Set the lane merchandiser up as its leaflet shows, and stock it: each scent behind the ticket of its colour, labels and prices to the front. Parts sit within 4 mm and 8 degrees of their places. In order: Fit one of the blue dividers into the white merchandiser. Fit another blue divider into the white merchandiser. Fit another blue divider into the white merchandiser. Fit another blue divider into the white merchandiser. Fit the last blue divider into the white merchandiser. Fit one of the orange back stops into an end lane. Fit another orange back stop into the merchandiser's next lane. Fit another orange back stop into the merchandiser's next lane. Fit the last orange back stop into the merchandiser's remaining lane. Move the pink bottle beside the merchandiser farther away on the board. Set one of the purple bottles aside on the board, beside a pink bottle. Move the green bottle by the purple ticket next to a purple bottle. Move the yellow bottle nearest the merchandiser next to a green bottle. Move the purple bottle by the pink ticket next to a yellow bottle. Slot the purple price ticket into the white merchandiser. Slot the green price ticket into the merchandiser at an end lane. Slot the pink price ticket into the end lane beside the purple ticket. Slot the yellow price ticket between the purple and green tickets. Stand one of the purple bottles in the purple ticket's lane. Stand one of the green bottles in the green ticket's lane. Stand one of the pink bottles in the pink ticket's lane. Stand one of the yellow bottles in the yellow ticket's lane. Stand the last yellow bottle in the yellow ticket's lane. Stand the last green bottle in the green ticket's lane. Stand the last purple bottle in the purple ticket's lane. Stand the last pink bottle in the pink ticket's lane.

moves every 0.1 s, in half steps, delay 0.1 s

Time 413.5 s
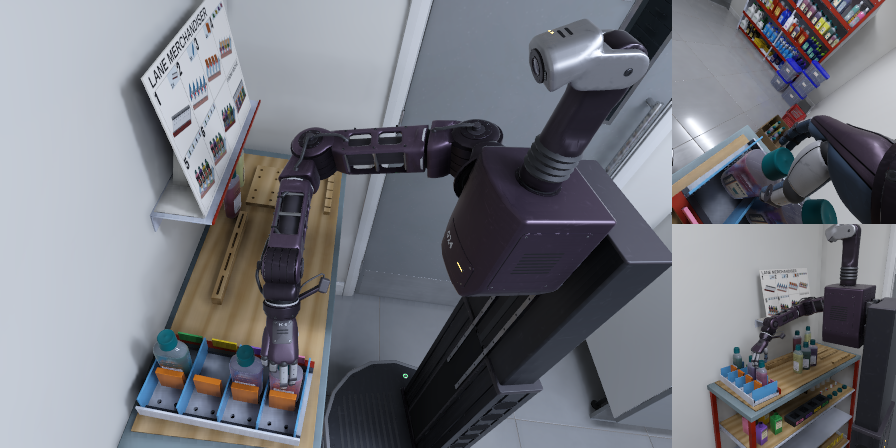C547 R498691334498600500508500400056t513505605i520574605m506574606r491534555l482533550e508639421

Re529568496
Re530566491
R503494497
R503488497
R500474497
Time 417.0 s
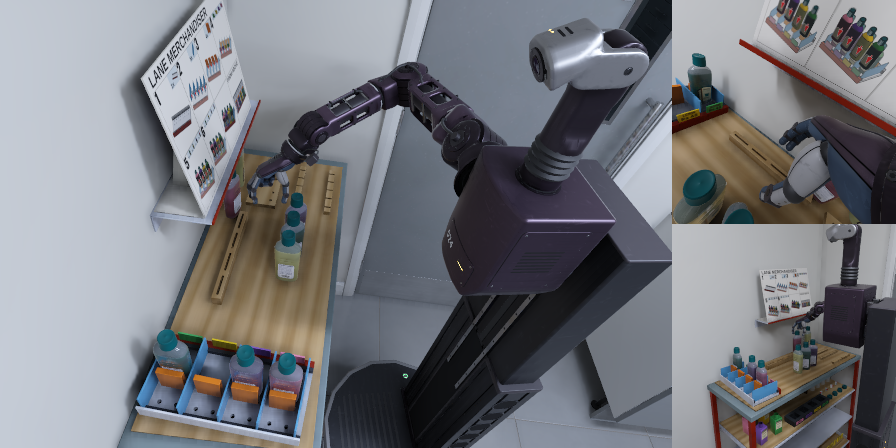C547 R481680438498594467400497497056t513505605i520574605m506574606r491534555l482533550e564619481

R504502589488534498500
R501502584489534501500
R497502578489532504500
R498504568488530508500
R497506560487530510500
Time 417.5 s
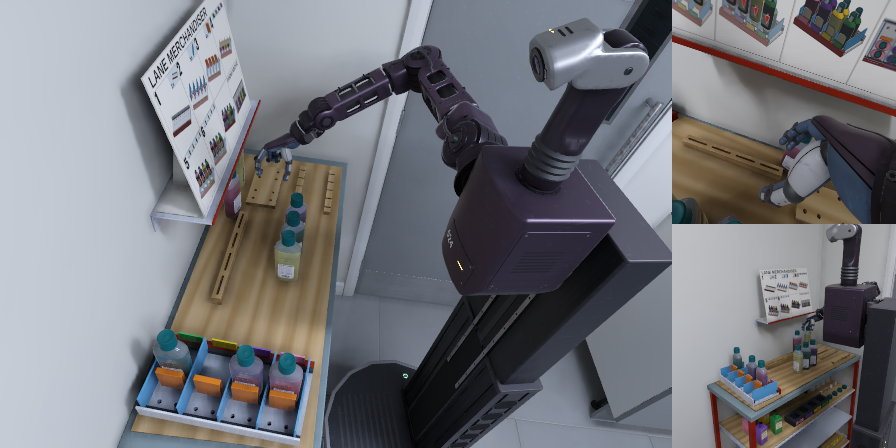C547 R481681461486590458404498527056t513505605i520574605m506574606r491534555l482533550e568611482

R499506551487528513500
R500506547486528514500
R501506543486528514500
R500506541487528515500
R498506543487528515500
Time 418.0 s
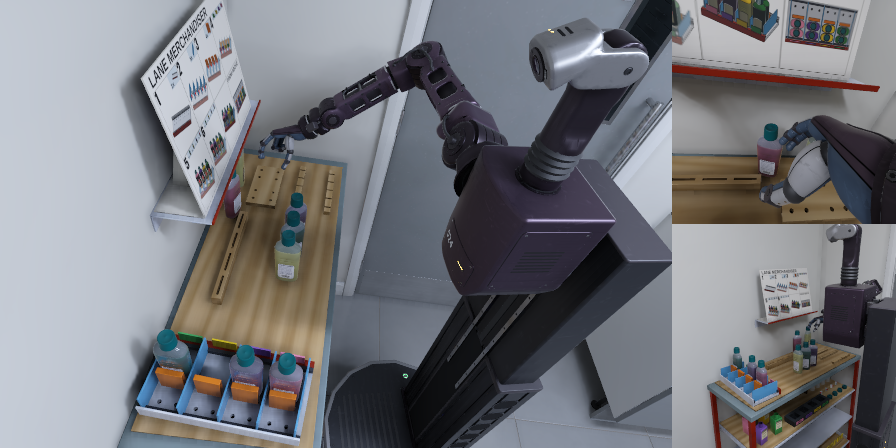C547 R480682475464580453415492551056t513505605i520573605m506574606r491534555l482533550e569610482

R500506541487528515500
R500506541486528517500
R500506541486528517500
R500504541487528515500
R498506540486528514500
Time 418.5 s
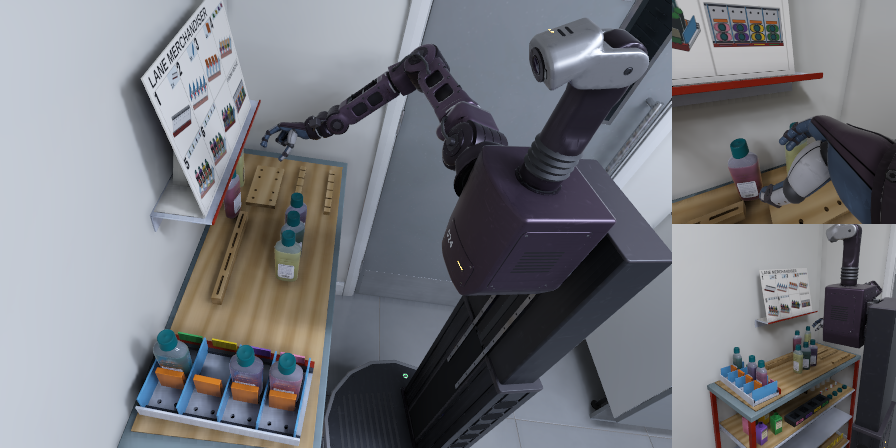C547 R479684487441567455432489573056t513505605i520573605m506574606r491534555l482533550e569613482

R498506540484528516500
R497506541486528517500
R497506541487528515500
R498504543487528515500
R500504541484528516500
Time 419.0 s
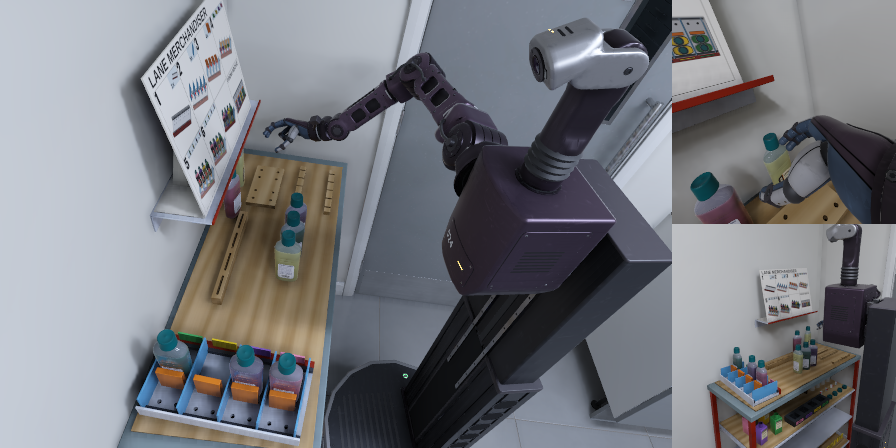C547 R478685499422552465454491589056t513505605i520573605m506574606r491534555l482533550e567619482

R499506538484528516500
R488510537487528515500
R473514535487528515500
R454520521491520511500
R433526502495512506500
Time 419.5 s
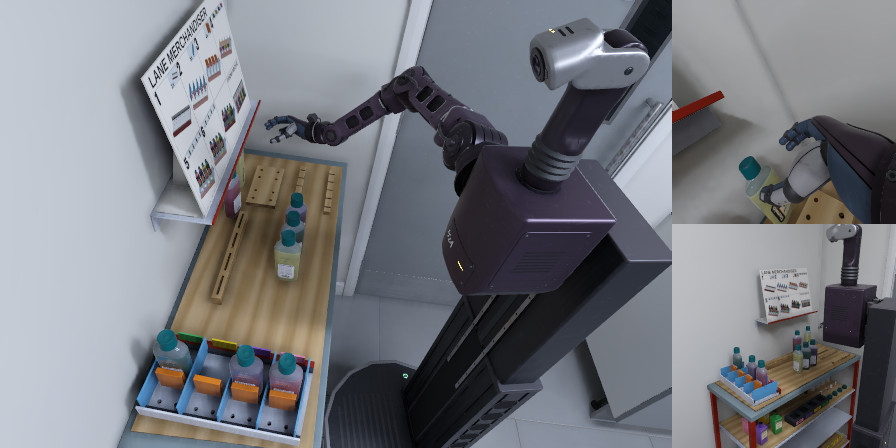C547 R474688511409536480478499598056t513505605i520573605m506574606r491534555l482533550e563630479

R431526489
R437522485
R449518486
R462512489
R471508491
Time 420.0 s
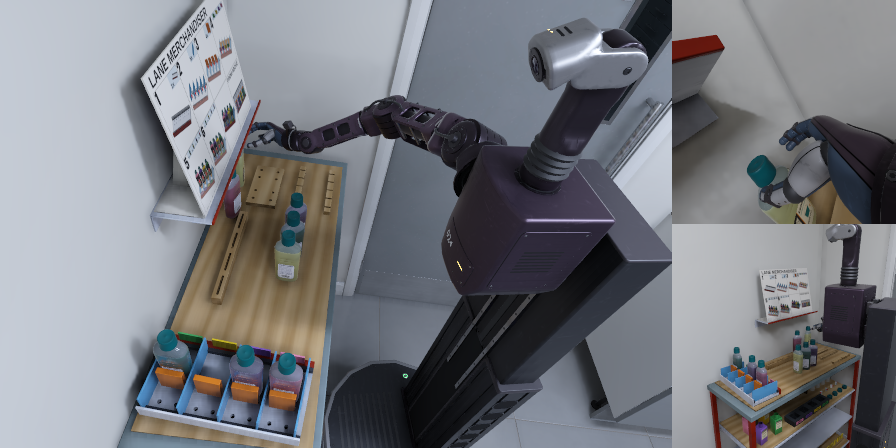C547 R458694509408534482481500598056t513505605i520573605m506574606r491534555l482533550e552644471

R474506491
R476504491
R484502492
R489500494
hold
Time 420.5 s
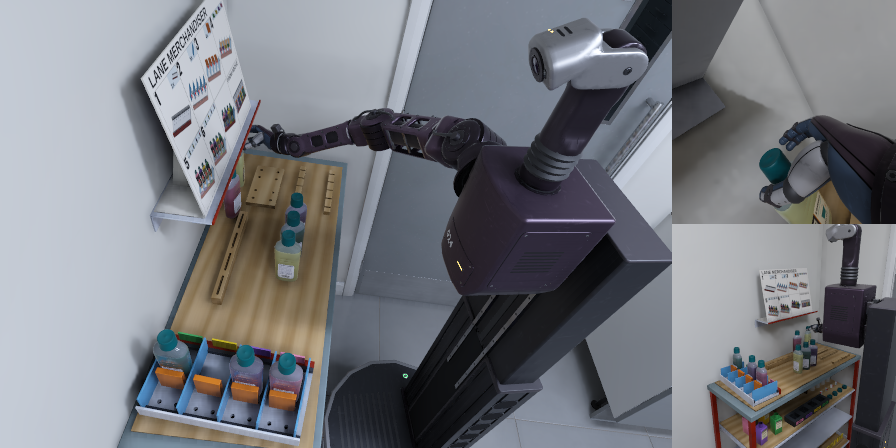C547 R451696508408535482481500598056t513505605i520573605m506574606r491534555l482533550e546648466

hold
hold
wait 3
R502496494
hold
hold
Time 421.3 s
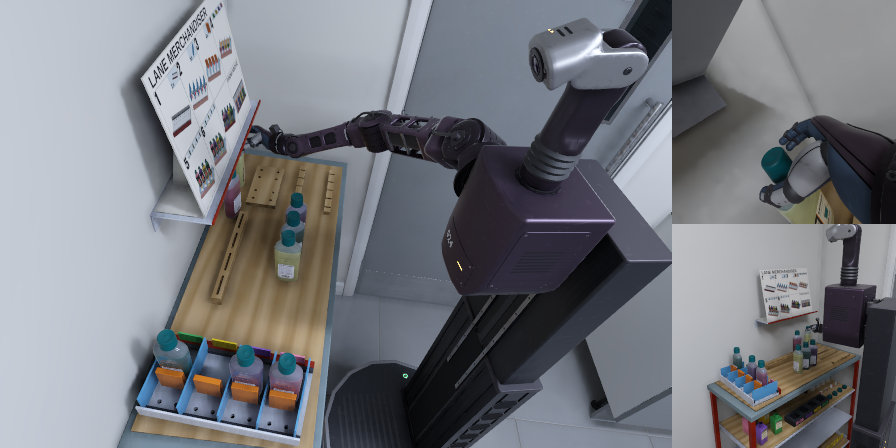C547 R451696508408535482481500598056t513505605i520573605m506574606r491534555l482533550e546648466

Rt500502500i500498500m500498500
Rt500505500i500495500m500495500
hold
Rt500505500i500495500m500495500
Rt500504500i500495500m500495500
Rt500504500i500495500m500494500
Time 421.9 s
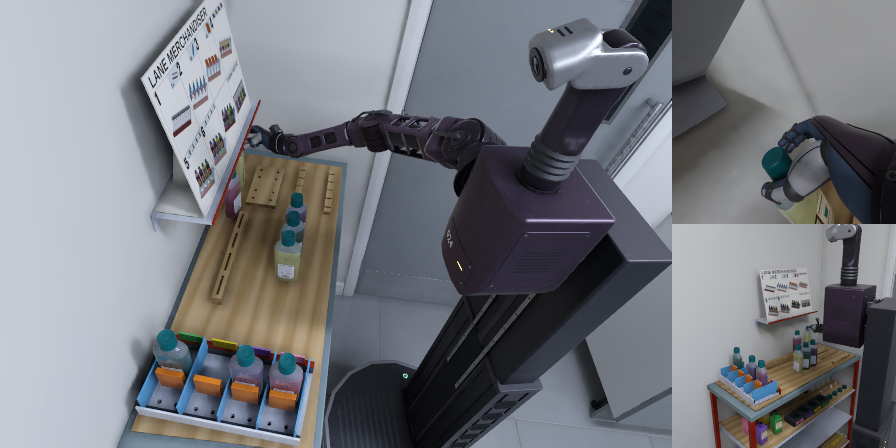C547 R451696508408535482481500598045t513510605i520568605m506569606r491534555l482533550e546648466

Rt500504500i500495500m500494500
Rt500504500i500495500m500494500
Rt500504500i500495500m500494500
Rt500504500i500495500m500494500
Rt500504500i500495500
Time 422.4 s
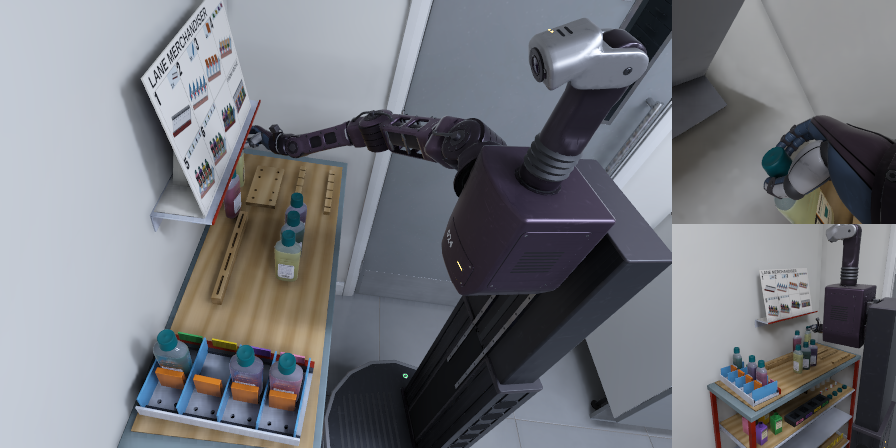C547 R451696508408535482481500598032t513515605i520560605m506560606r491534555l482533550e546648466

Rt500499500i500497500m500499499
Rt500506499i499498499m499496498
Rt501513497i499495498m499493497r500500498l500500498
Rt501520496i499493498m499491497
Rt501518496r500500498
Ri499492498m500491497r500500498l501500498
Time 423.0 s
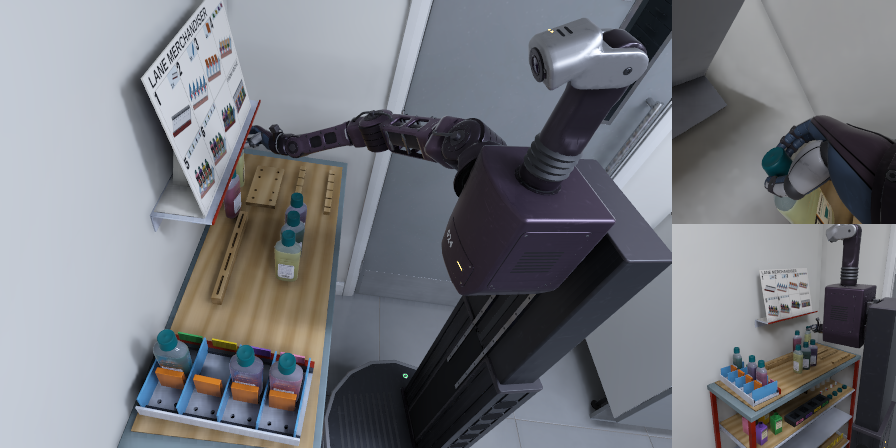C547 R451696508408535482481500598029t513517604i520558605m505559605r491534553l482533548e546648466

Rm500490497r500500498
Rr500500498l501501498
hold
R501494496r500500498l500500498
R501492496
R503488497
R503484497r500501498l500501499
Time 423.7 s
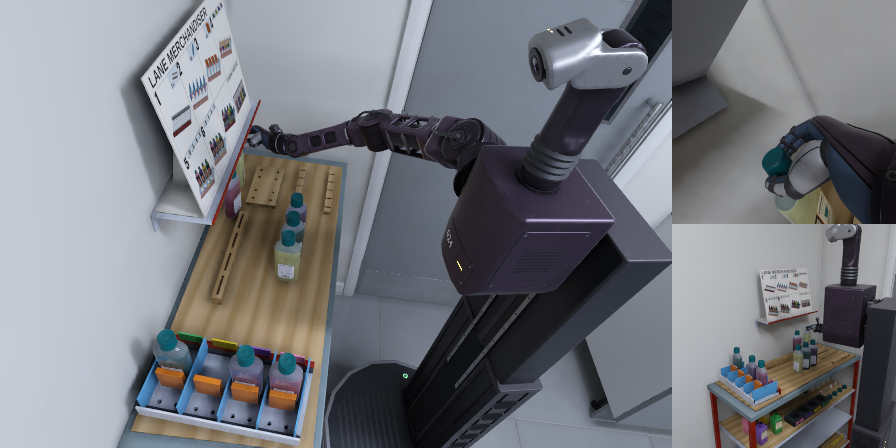C547 R451695507408535482481500598029t512517604i520558605m505558606r492534550l482533545e547647467

R504476498
R505468497
R516466493
R530470486500498500500r500501498l500501499
R549480478500496500500
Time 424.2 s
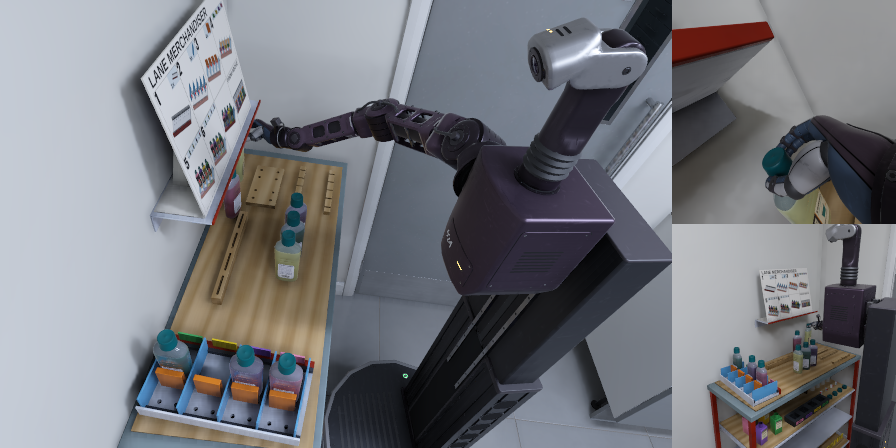C547 R454689507408535482481500598029t512517604i520558605m505558606r492535548l482534544e552640473

R561488473500494500500
R570492469500494500500
R572490466500494500500
R571490455500490500500
R564492444499484502500
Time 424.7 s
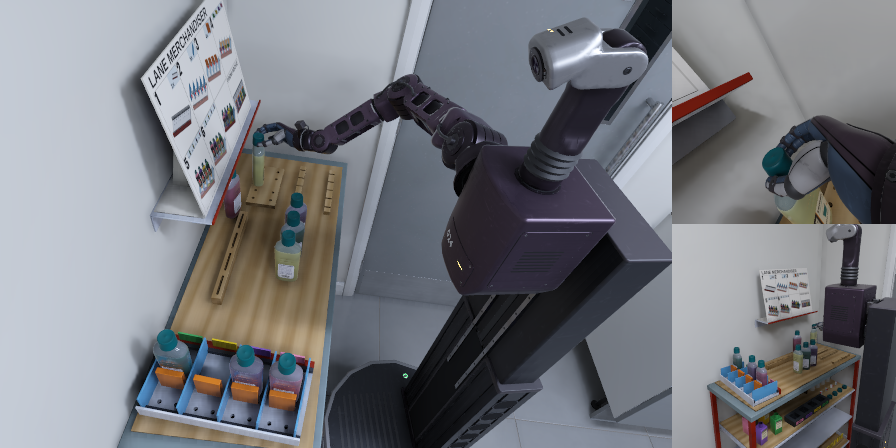C547 R472687498409535477476500597029t512517604i520558605m505558606r492536547l482535543e565627480

R545494436499478502500
R523498431500474500500
R505498429500470500500t503517496
R496498427499468502500
R493496427499470502500
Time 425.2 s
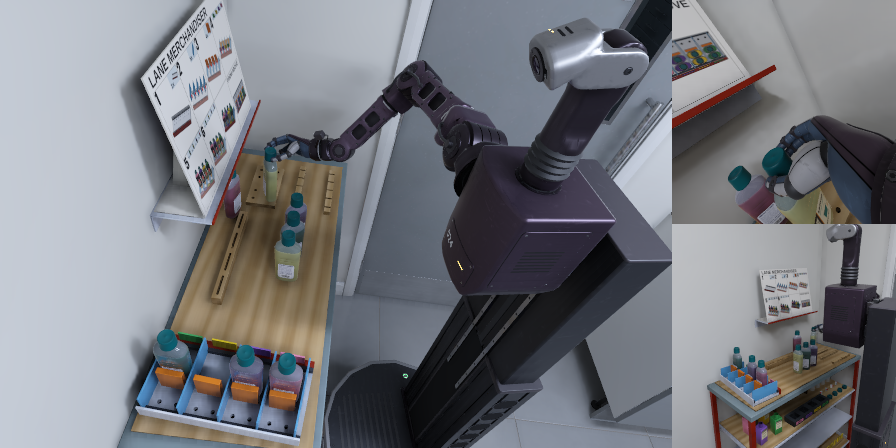C547 R478686480417535457454500589029t512517604i520558605m505558606r492536547l482535543e567622481

R492494428500470500500
R490494427502470501500
R490496427500470500500
R492496426500470500500
R493494427500470500500
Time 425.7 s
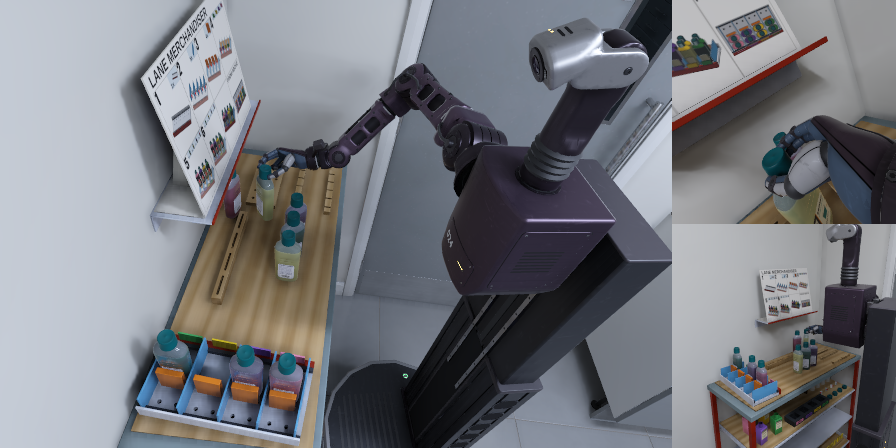C547 R476686461432535436432500573029t512517604i520558605m505558606r492536547l482535543e566624481

R494494425500472500500
R494496425500472500500
R494496425500470500500
R493498427500470500500
R492498426500470500500
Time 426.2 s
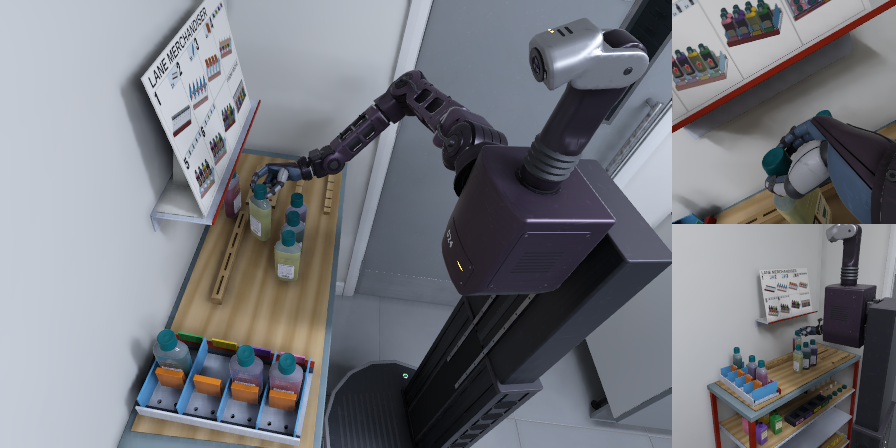C547 R475685441451535420415501553029t513517604i520558605m505558606r492536547l482535543e564629480

R493496424499470502500
R494496425500472500500
R492496426500472500500
R493494424500472500500
R497492419500472500500
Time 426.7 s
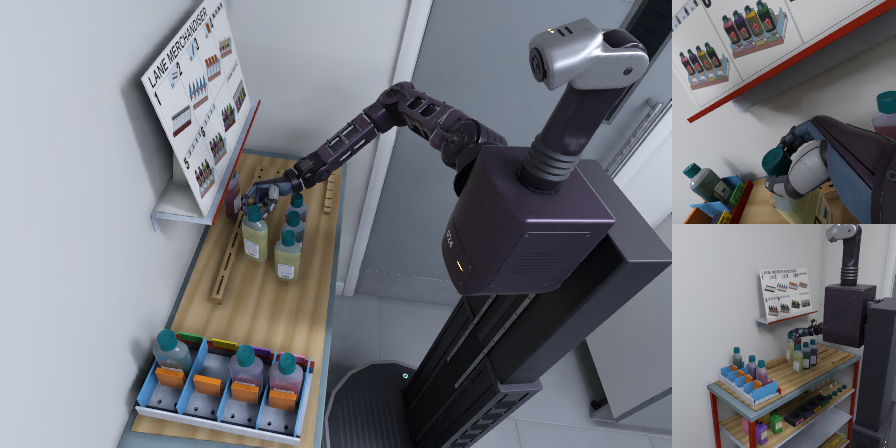C547 R473685421474535410404500528029t512517604i520558605m505558606r492536547l482535543e557635476

R499488419500476500500
R499486416500480500500
R501482418502482501500
R502480419502484501500
R501480420500488500500
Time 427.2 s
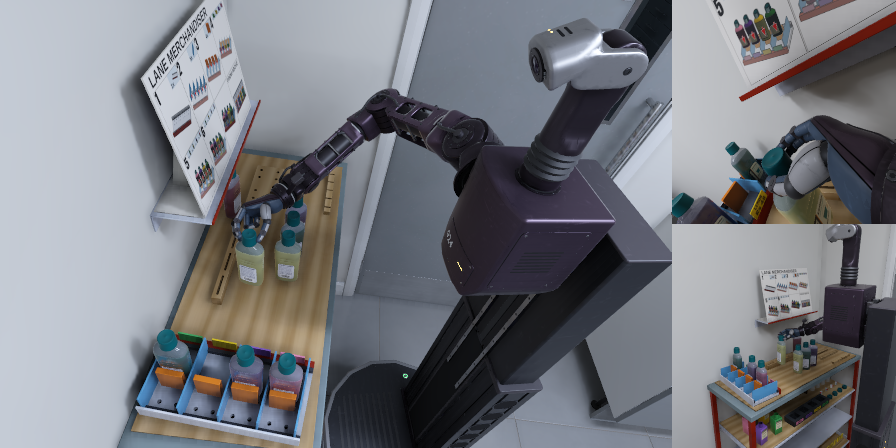C547 R473681400491535407401500510029t513517604i520558605m505558606r492536547l482535543e548638472

R499478419500490500500
R494476420500490500500
R487474422500492500500
R480472424
R476470426
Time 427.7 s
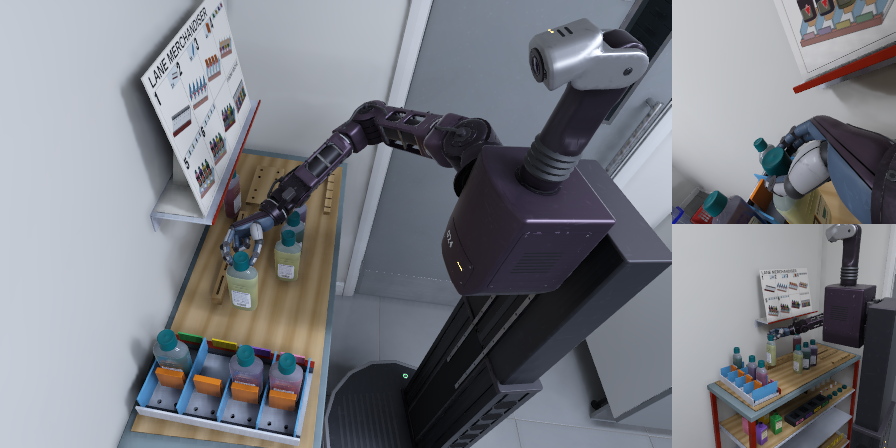C547 R470675379498535406400500503029t513517604i520558605m505558606r492536547l482535543e540644464

R477476424
R477486427
R481492435
R485494443
R491496454
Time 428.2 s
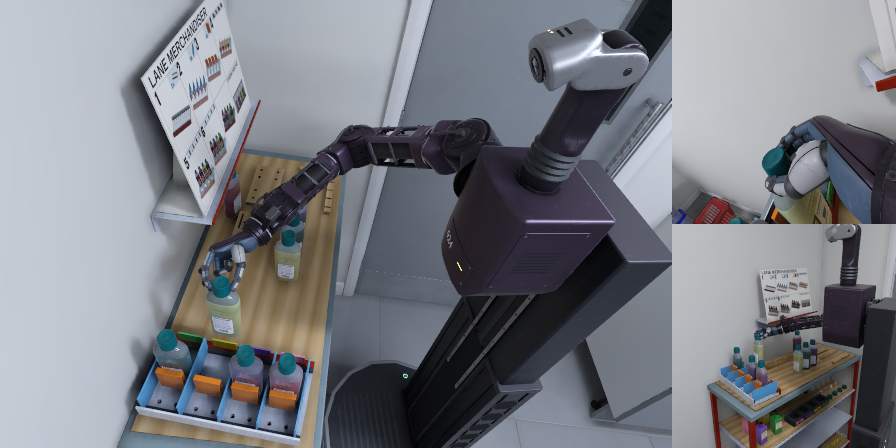C547 R464672361498535406400501503029t513517604i520558605m505558606r492536547l482535543e532653452

R494498464
R498498475
R501498483
R503498490
hold
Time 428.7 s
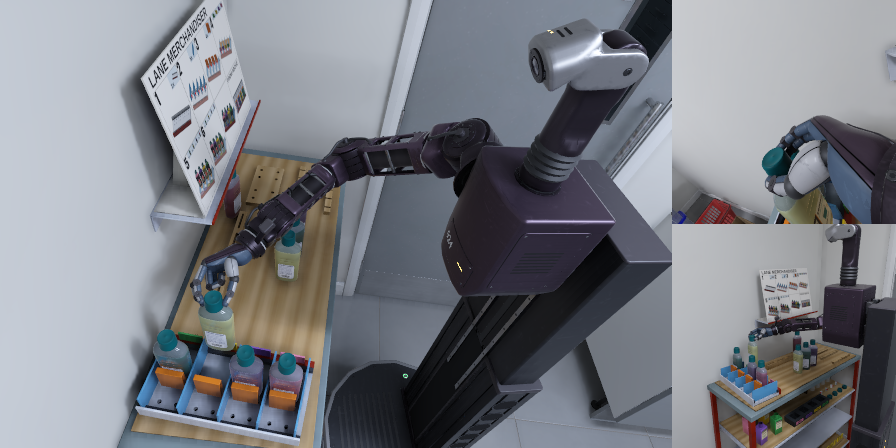C547 R463672355498535406400500503029t513517604i520558605m505558606r492536547l482535543e530656446

hold
hold
hold
R501500498
R503500500
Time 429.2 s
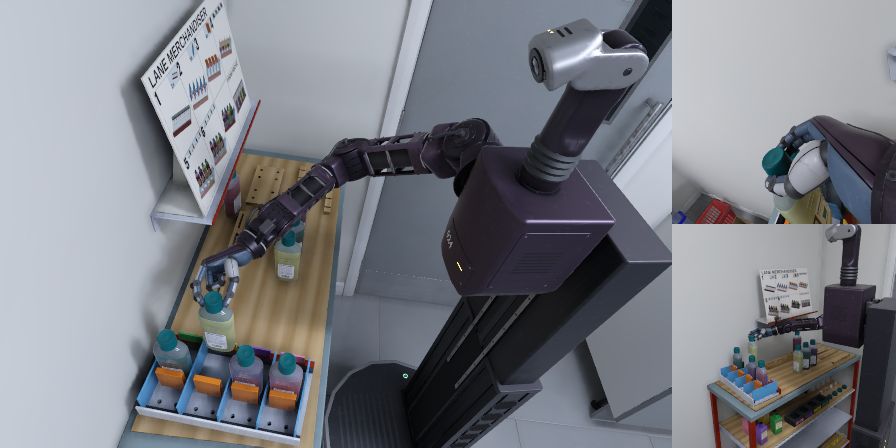C547 R463672355497535406400500503029t513517604i520558605m505558606r492536547l482535543e530656446

R503500500
hold
hold
R504500495
R501504493500498500500
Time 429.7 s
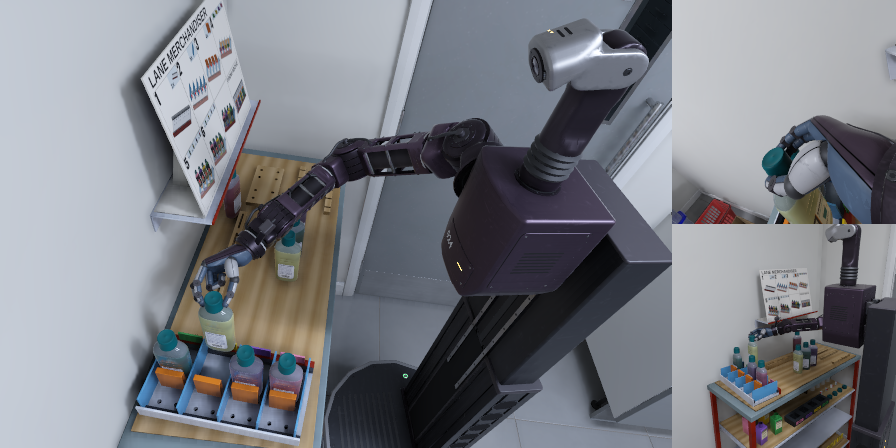C547 R463672355497535406400500503029t513517604i520558605m505558606r492536547l482535543e530656446

R499508486502496501500
R497512482503496500500
R495520478503498500500
R495526478503498500500
R498536475503498500500
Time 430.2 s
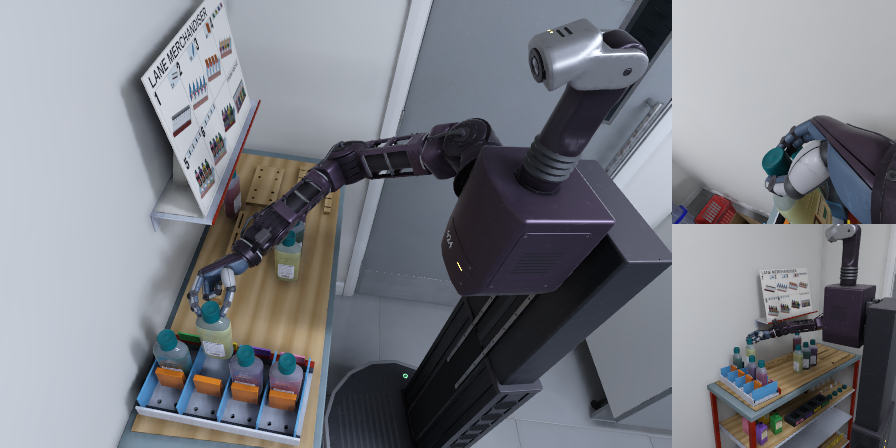C547 R461677350500537407400501500029t513517604i520558605m505558606r492536547l482535543e527656442

R499538476
R501536477
R501530480
R501522483
R500518487
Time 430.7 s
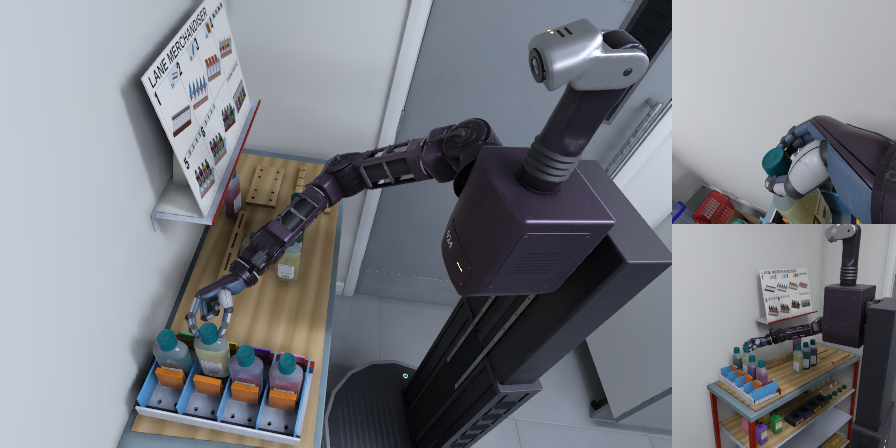C547 R461686345501537407400501499029t513517604i520558605m505558606r492536547l482535543e527661436

R500514490
R500512490
R500510490
R501506493
hold
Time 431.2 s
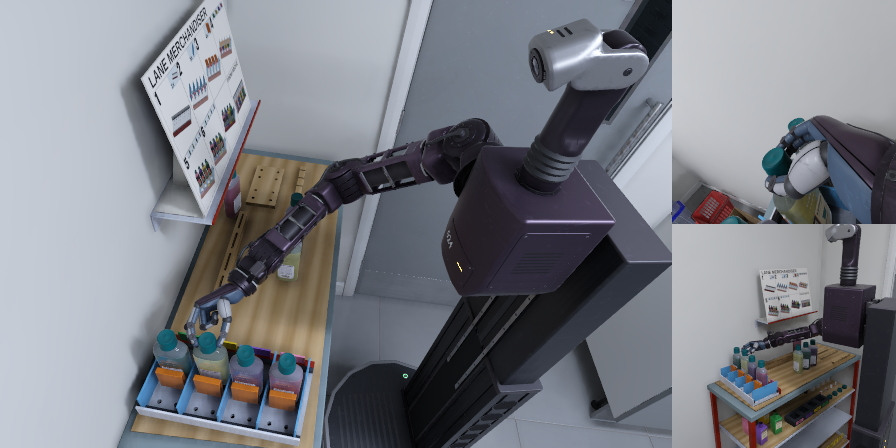C547 R460690343501537407400501499029t513517604i520558605m505558606r492536547l482535543e526662433

hold
R503498500
hold
hold
R503500497
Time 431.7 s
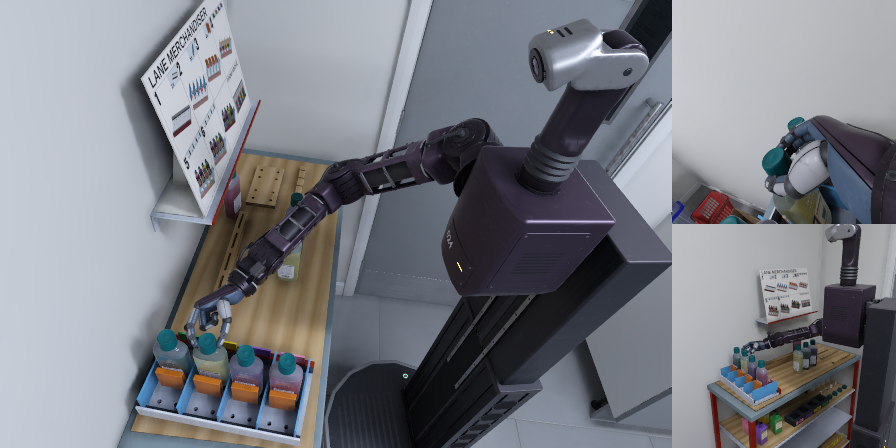C547 R460690343501537407400501500029t513517604i520558605m505558606r492536547l482535543e526662433

hold
R502502494
R501502493499502502500
R502504494
R502504494
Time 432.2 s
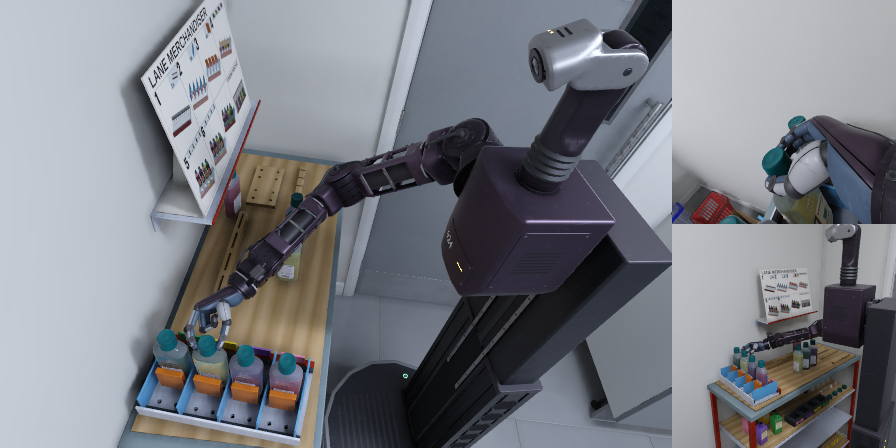C547 R460691342500537407400500500029t513517604i520558605m505558606r492536547l482535543e527664432

R503504497
hold
R503502500t501517496i499493499m499491498
hold
hold
hold
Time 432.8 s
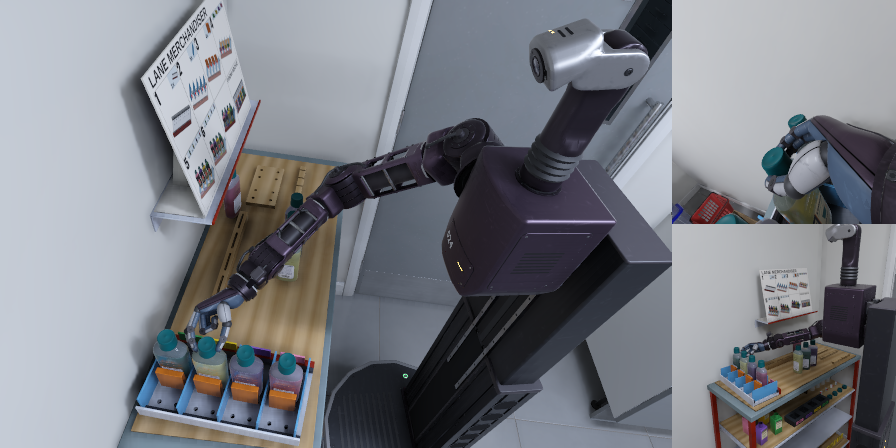C547 R460692342500536407400500500029t513516604i520558605m505558606r492536547l482535543e527664431

Rt500513497i500494498m500493497
Rt500504499i500498499m500498499
Rt500499500i500501500m500501500
Rt500497500i500504500m500503500
Rt500495500i500505500m500505500
Rt500489500i500513500m500514499r500500503l500499503
Rt500493500i500510500m500511499r500499503
Rt500496500m500507499r500498506l501498505
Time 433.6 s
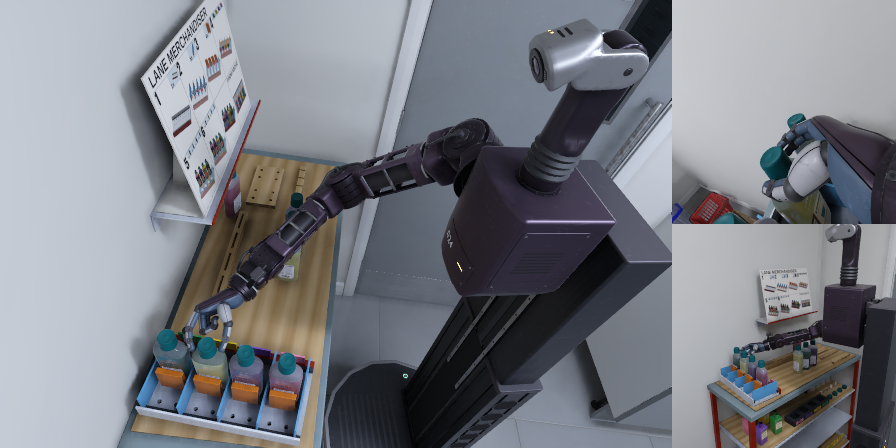C547 R460692342500537407400500500050t513507605i520570605m505571606r492535549l482534545e527664431

Rm500501500r500500503l500500503
Rt500501500r500500503
Rr500500502l500500501
Rl500500501
Rr500499502l500499502
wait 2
R502496504502500501500t500497500i500502500m500502500
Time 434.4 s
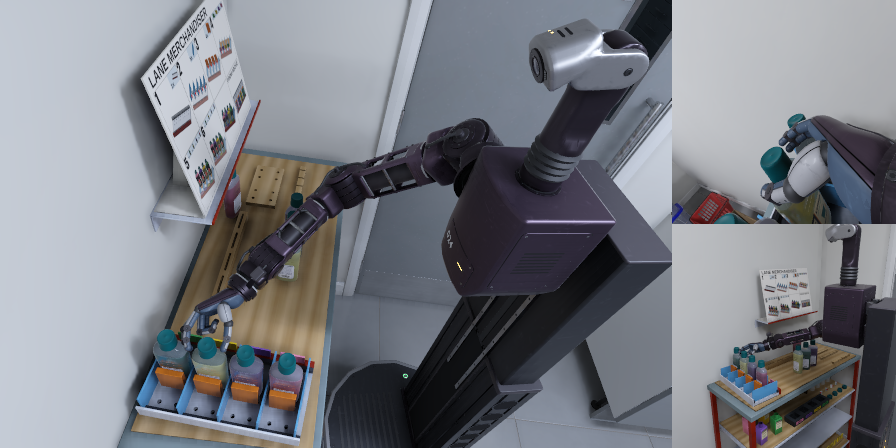C547 R460692342500537407400500500051t513508604i520571605m505572606r492534555l482533550e527664431

R501492511504500501500
R501486524507498501500
R502480533509496502500t500499500
R506476546514494501500
R514478556520492501500
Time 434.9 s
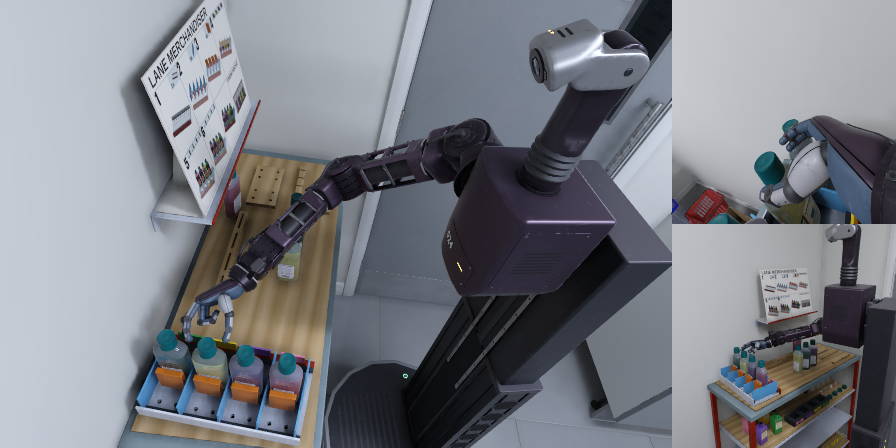C547 R460689348501542409400499499056t513505604i520573605m505573605r492534555l482533550e526657439

R524478562526490503500
R532480565530488504500
R535482565532486503500
R535482565532486503500
R535480565533486504500
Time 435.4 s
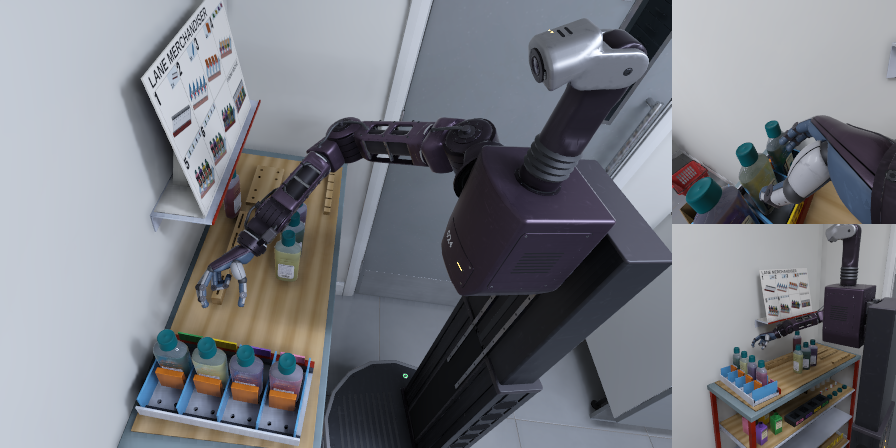C547 R467684366507563423401498489056t513505604i520573605m505573605r492534555l482533550e526639455

R536480566533486504500e513420544
R538484567532486503500
R539488569533490504500
R544492573533494504500
R550496575533498504500
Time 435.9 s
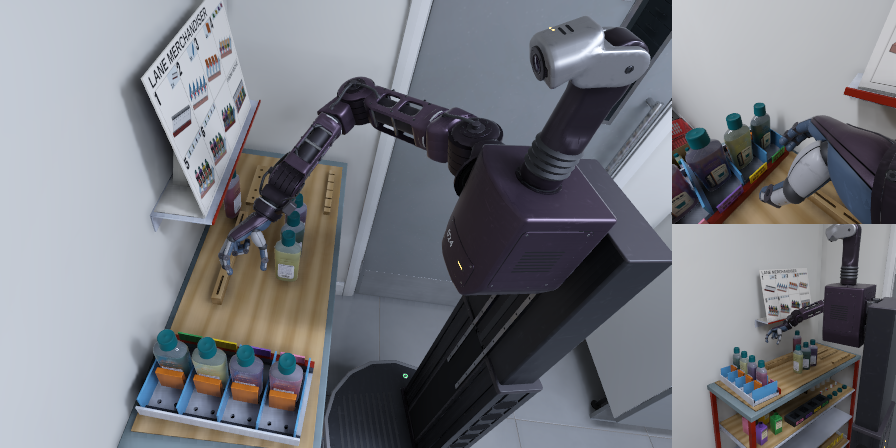C547 R476681386511583446402499479056t513505604i520573605m505573605r492534555l482533550e534624467

R553500577532504503500
R554502579530508504500
R553506577527508505500
R548510571526508503500
R538520557523508504500
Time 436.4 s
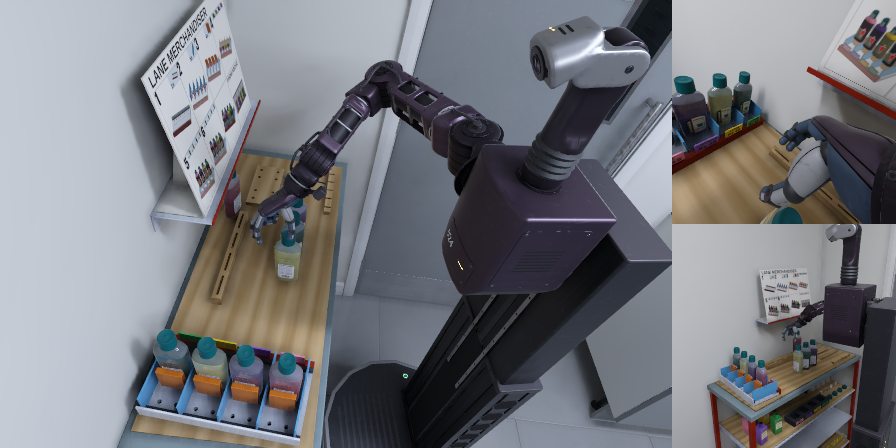C547 R490682408505595469401500484056t513505604i520573605m505573605r492534555l482533550e550620477

R528528541517506504500
R516532521
R508534506503502500500
R501532498503500500500
R501530496
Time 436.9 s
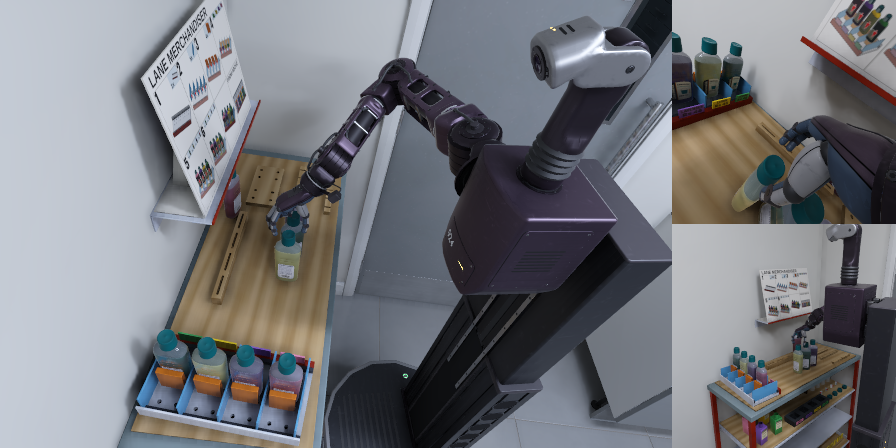C547 R495690416502598479401500488056t513505604i520573605m505573605r492534555l482533550e554621478

R501522496
R500516497
R500508497
hold
hold
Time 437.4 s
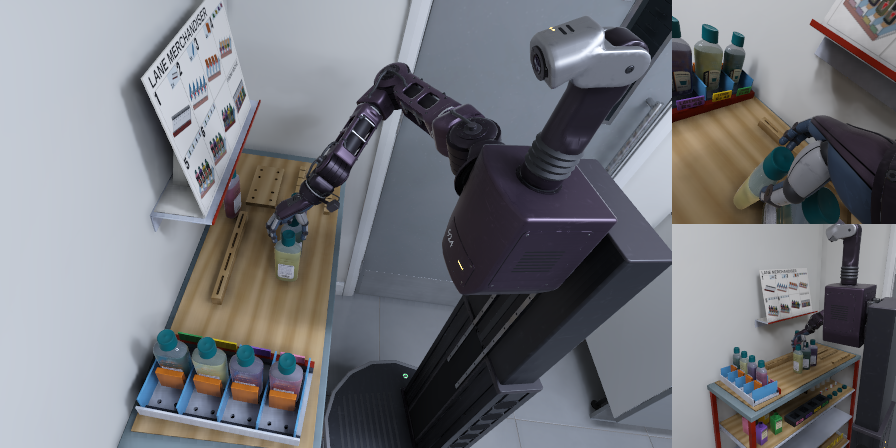C547 R495695416502598480401500487056t513505604i520573605m505573605r492534555l482533550e552623477

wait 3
R500500497
hold
hold
Rt500505500i500494500m500495500
R500498497
Rt500505500m500495500
Rt500505500i500495500m500495500
Rt500504500i500495500m500495500
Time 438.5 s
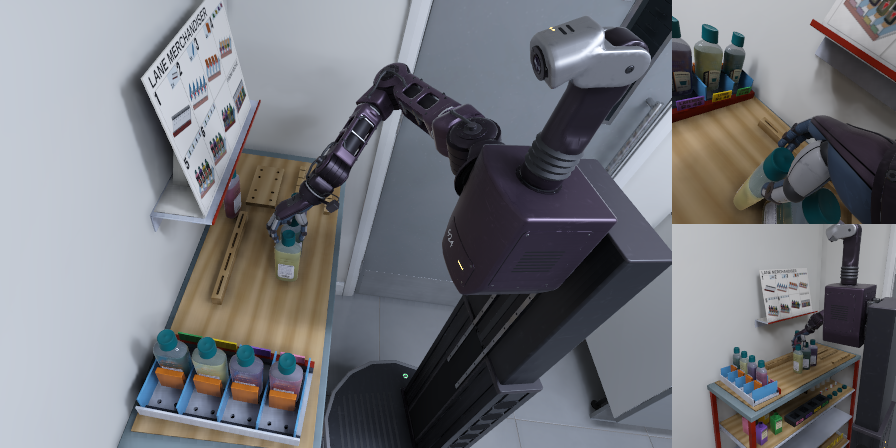C547 R495695416502598480401500487046t513510605i520568605m505568606r492534555l482533550e552623477

Rt500504500i500495500m500495500
Rt500504500i500495500m500494500
Rt500504500i500495500m500494500
Rt500504500i500495500m500494500
Rt500504500i500495500m500494500
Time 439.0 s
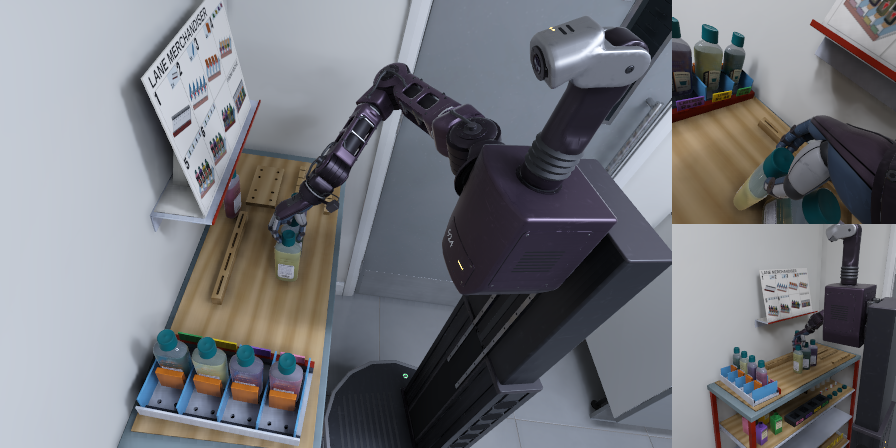C547 R494695416502598480401500487032t513516605i520560605m505560606r492534555l482533550e552623477

R501500498t499500500i500495500m500499500
Rt500504500i499499500m500498499
Rt501511498i499497499m500496498r500500499l501500499
Rt501515497i499496499m500493498r500500497l501500498
Rt501511498m500494498
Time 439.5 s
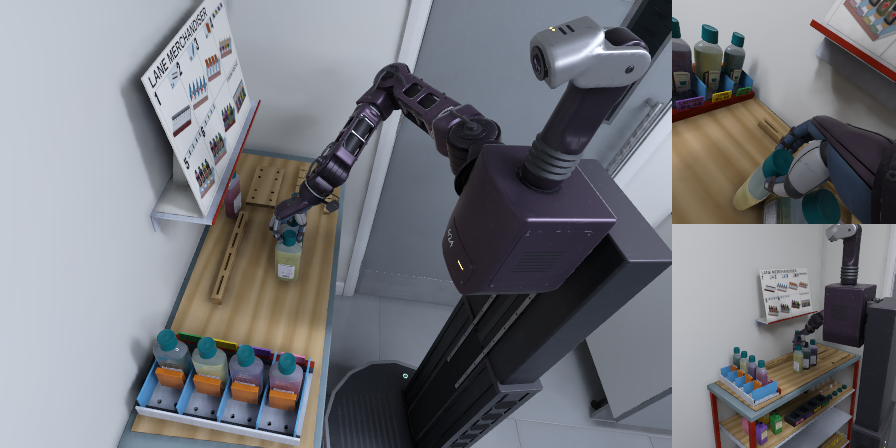C547 R495695416502598480401500487029t513517605i520558605m505558606r492534555l482533549e552623477

Rt501511498i499494499m500493498l501500498
Rm500492498r500500498l500500498
Rt501512498r500500498
hold
Ri499493498r500500498l500500498
R501498498t500513497r500500498
R501494498r500500498
R500490497t501514497r500501498l500501498
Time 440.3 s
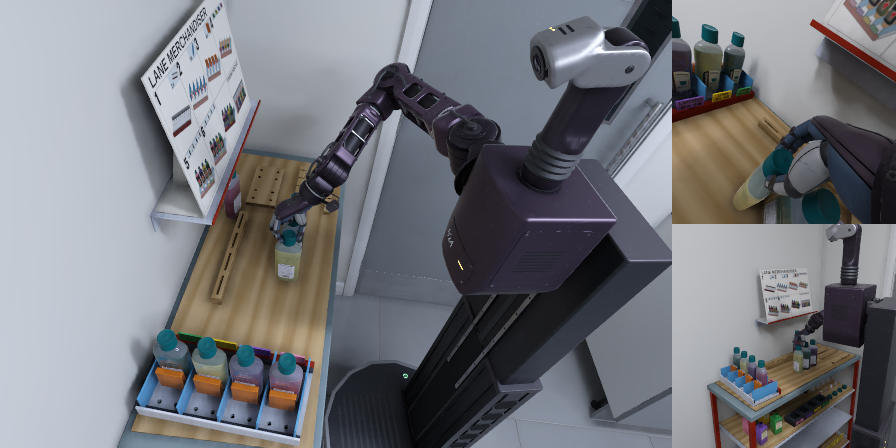C547 R495694416502598480401500487028t513517605i520557605m505558606r492533549l482533545e552623477

R498486496t501515497m500492497
R491482495t502517496i499493498m500491497
R481478495r500501499l500501499
R465480495
R452488492m499491497
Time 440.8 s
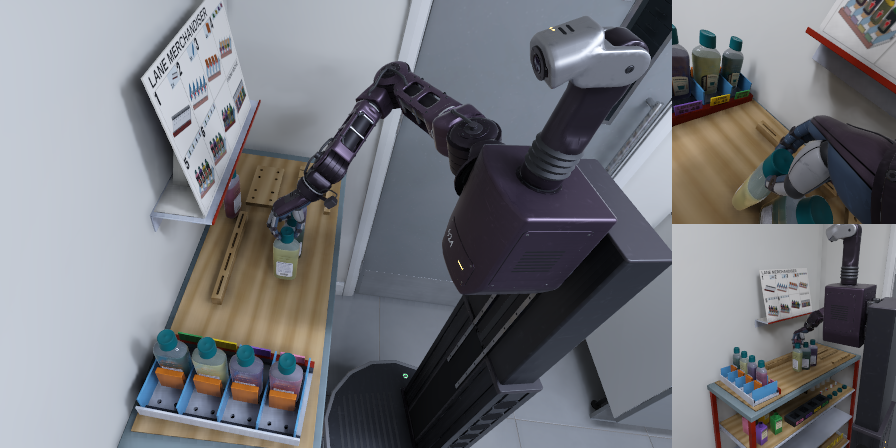C547 R492691415502598480401500487028t513517605i520557605m506558606r492535547l482535543e551622477

R438492487e454498480
R432490482500502500500r499501500
R443480463
R462472440502502501500
R480466424502504501500
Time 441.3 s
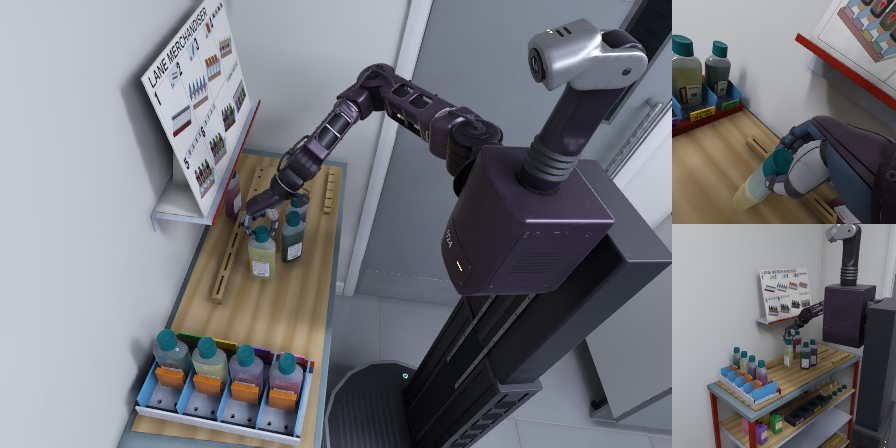C547 R476687410503598480401500488028t513517605i520557605m505558606r491536547l482535543e537622470

R494464417
R499464416500504500500
R498466418500504500500
R494466420500504500500e448492449
R488466420e448488444
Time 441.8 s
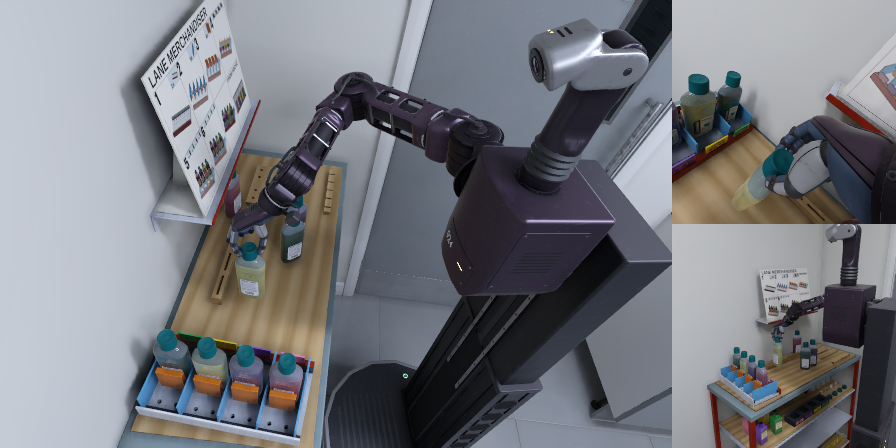C547 R474679388502598480400500492028t513517605i520557605m505558606r491536547l482535543e523623458

R481468419502502501500e447492438
R477472418500504500500e450496432
R475478420e455496432
R478486422499502502500e461498431
R482492431t500516496
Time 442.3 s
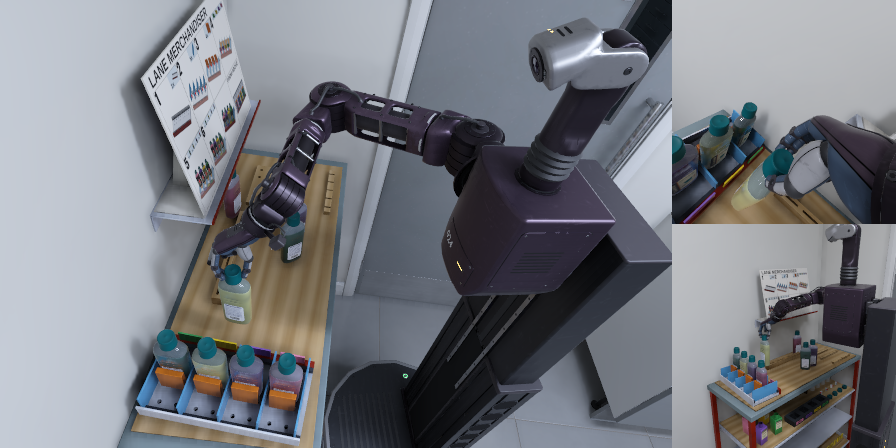C547 R467672367502598480400501494027t513517605i520557605m505558606r491536547l482535543e510621440

R484496440502502501500
R485498449
R489504457
R493514468
R498522480
